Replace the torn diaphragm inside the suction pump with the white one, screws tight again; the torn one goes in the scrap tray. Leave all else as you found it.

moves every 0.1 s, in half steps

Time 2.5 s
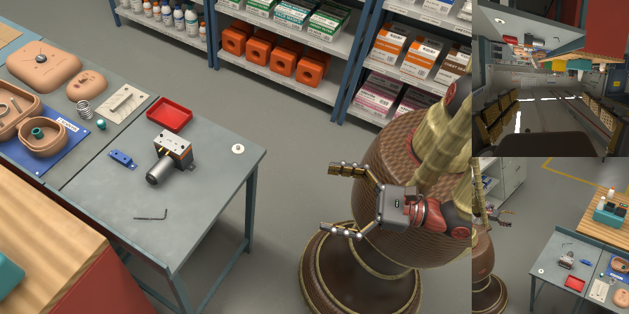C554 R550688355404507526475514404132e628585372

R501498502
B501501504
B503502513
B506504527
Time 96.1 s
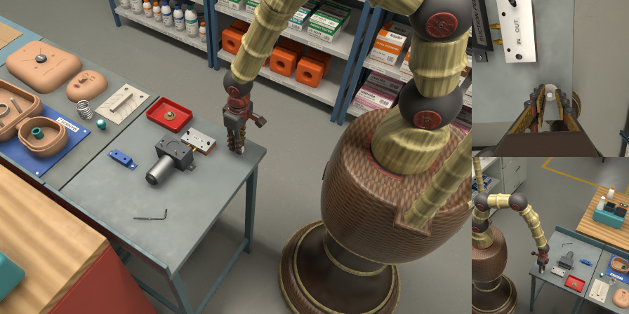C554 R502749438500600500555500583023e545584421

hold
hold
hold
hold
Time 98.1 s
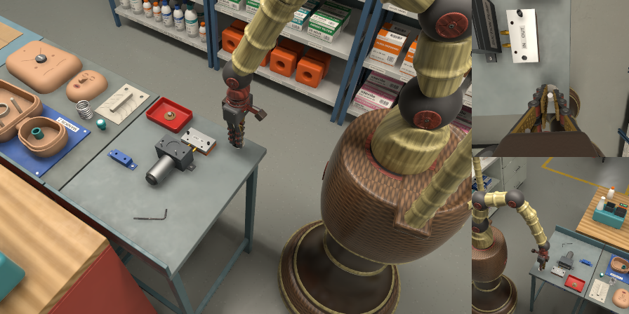C554 R502741438500600500555500583012e550580419

R479470496498500501500
R453444492
R432438488
R425448486
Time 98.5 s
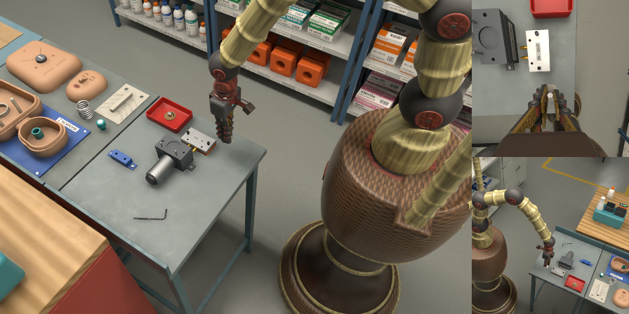C554 R491731436500600500555500583012e550577417

R422452486
R420454487
R416466485
R413482485
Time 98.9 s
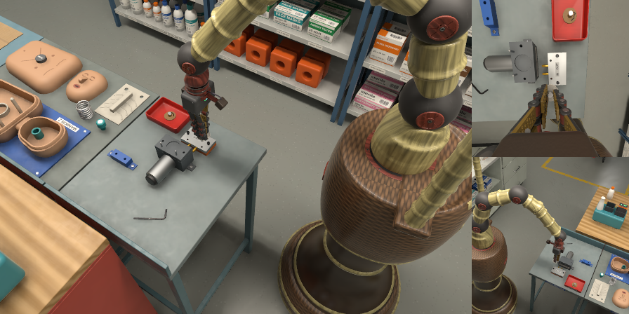C554 R475724433500600500555500583012e544577414

R412494486
R415498486
R432500488500502503500
R451498490
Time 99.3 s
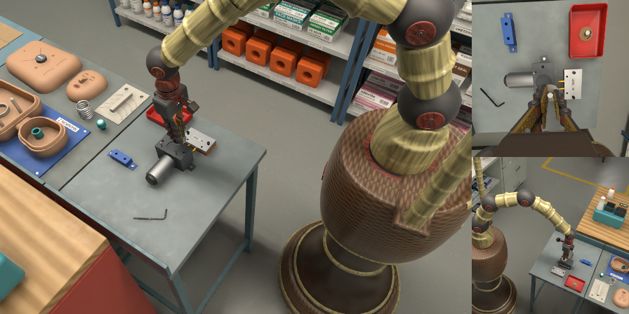C554 R455724429501600500556500583012e534584413

R469496494
R479496496
R490498500
R498498501
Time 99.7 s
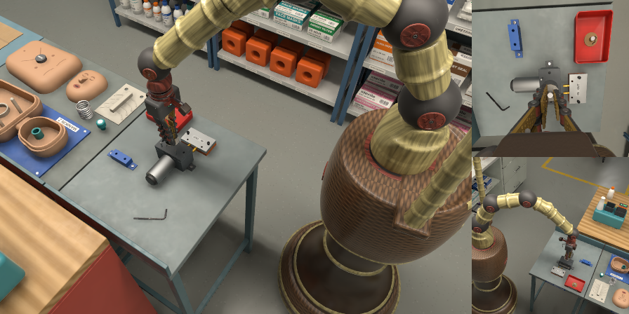C554 R451724428500600500556500583012e531587412

hold
hold
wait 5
R507506497
R512516493
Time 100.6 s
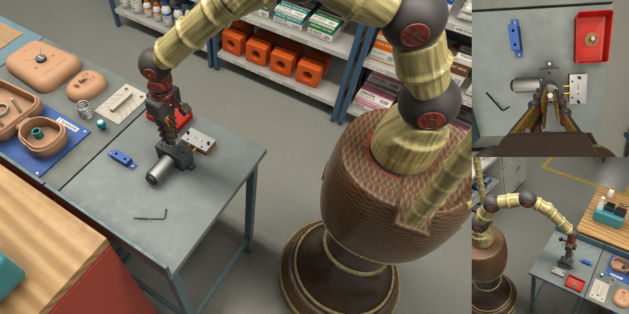C554 R451725428500600500556500583012e531587412

R507520497
R501514502
R500508503
hold
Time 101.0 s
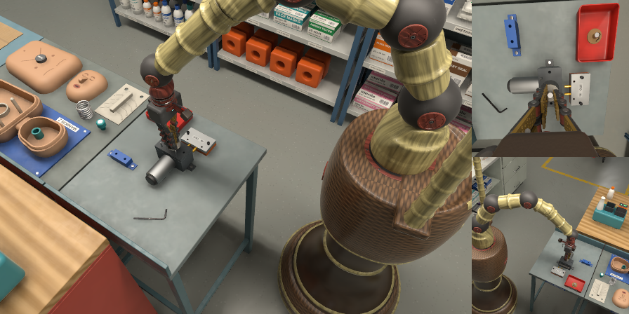C554 R452729428500600500556500583012e530589412

hold
hold
hold
hold
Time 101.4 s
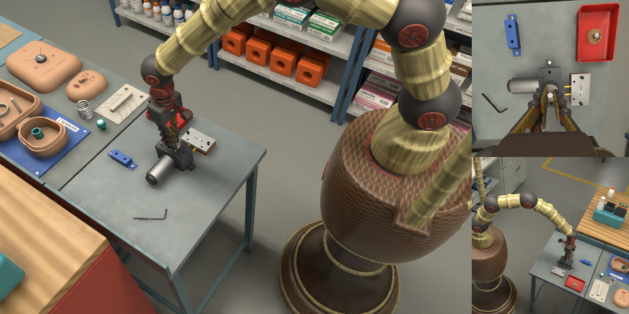C554 R452729428500600500556500583012e530589412

R500500503
R500504503
R501504504
R501502504
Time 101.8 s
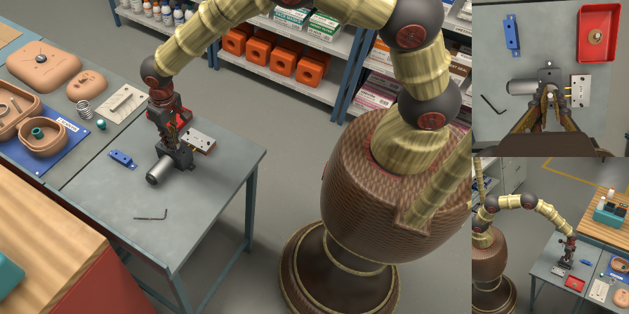C554 R451730428500600500556500583012e529590412

R501502502
R501502502
R501504502
R500502503
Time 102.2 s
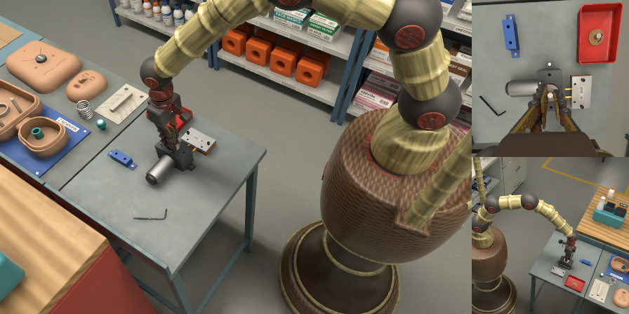C554 R451732428500600500556500583012e528591413

R501502502
R501500502
R503502500
R503500500
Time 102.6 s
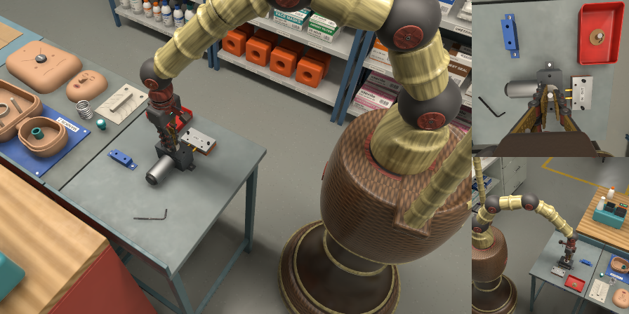C554 R450733429500600500556500583012e528592413

R503500500
R503500500
hold
R503496500
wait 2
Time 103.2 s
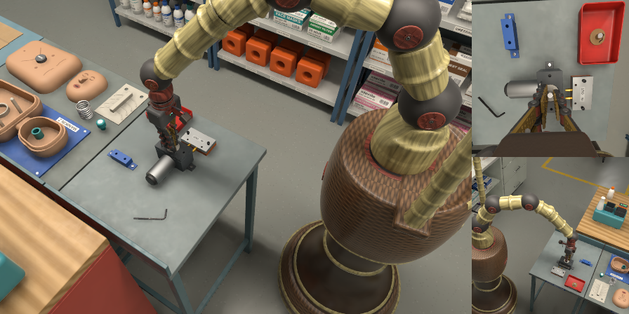C554 R450733429500600500556500583012e528592413

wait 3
R503496503500500500511
hold
R503496500
hold
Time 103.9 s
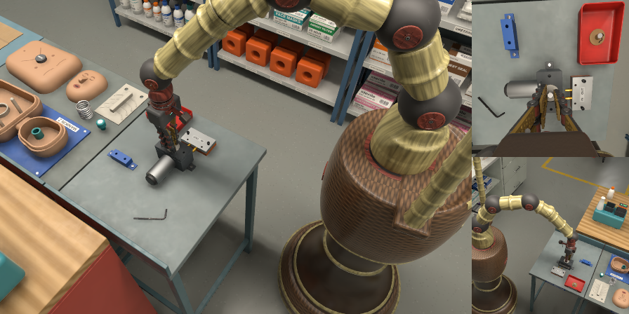C554 R450733429500600500556500583018e528592413

hold
hold
R504496502500498500540
R507474505500492500540
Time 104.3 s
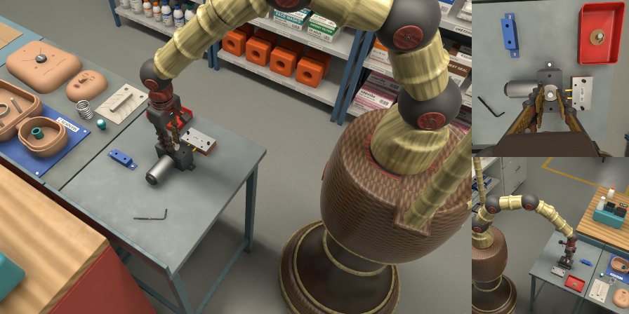C554 R451733429500600500555500584029e528592413

R511442507500482500540
R520442515501458502540
R533470525500432500540
R539494530500416497540
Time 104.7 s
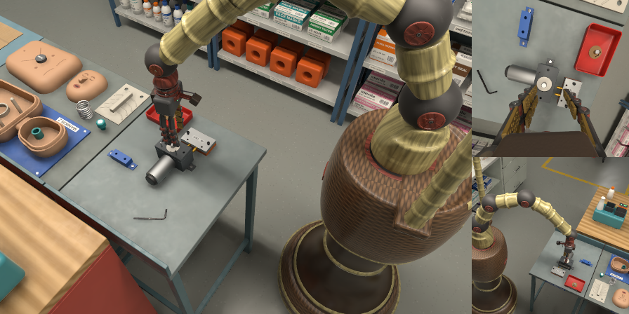C554 R455724433500600500520500598064e533585414

R535500531502412499540
R537500530500414500540
R538496528500414500540
R539496530500414500533
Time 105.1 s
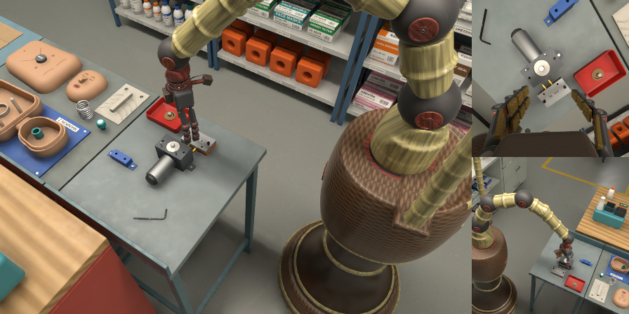C554 R463724439500600500456500590099e537583417

R538498528502414499500
R534520527502424499500
R525548521500442500500
R514560512500466500500
